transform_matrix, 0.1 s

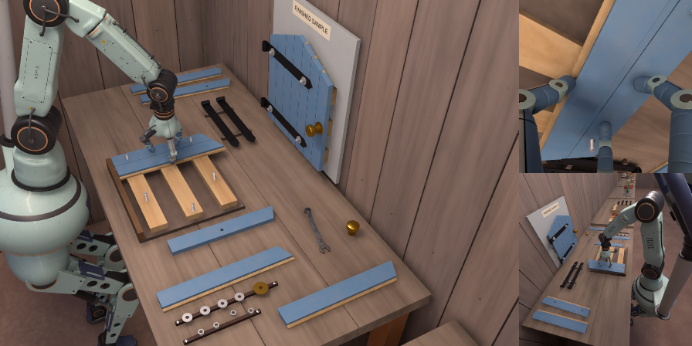R 304 -89 60, 0 14 -99, 0 99 14, 74, tips 0 -47 147, 39 22 146, -38 22 147. Base. Camera -29 -1363 1070, 35 68 -65, 89 -45 2
matrix: -1.000 0.001 0.000 0.304 0.001 0.990 0.144 -0.089 0.000 0.144 -0.990 0.060; gripper: 0.074; thumb: 0.000 -0.047 0.147; index: 0.039 0.022 0.146; middle: -0.038 0.022 0.147
base: 0.000 0.000 0.000

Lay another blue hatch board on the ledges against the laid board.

matrix: -1.000 0.002 0.001 0.303 0.002 0.989 0.146 -0.090 0.000 0.146 -0.989 0.062; gripper: 0.071; thumb: 0.000 -0.042 0.146
